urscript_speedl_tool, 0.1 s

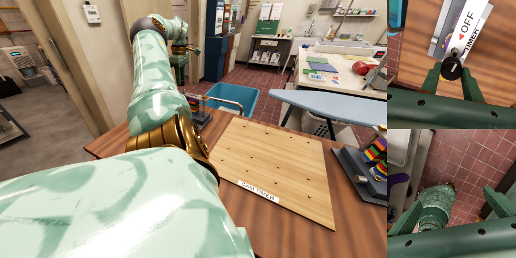R 389 300 -323, 0 100 0, 12 0 -99, 110. L -64 260 720, 0 100 0, -36 1 -93, 36. Base. Head 83 38. Camera 475, 0 62 78, 100 0 0

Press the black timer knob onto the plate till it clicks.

speedl(in_tool([0.000, 0.000, 0.000, 0.00, 0.00, 0.00]), a=5) # right
rq_move(0) # right
speedl(in_tool([0.019, 0.002, 0.004, 0.00, 0.00, -0.04]), a=5) # left
rq_move(194) # left
set_base([0.000, 0.000, 0.00])
set_head([0.00, 0.00])
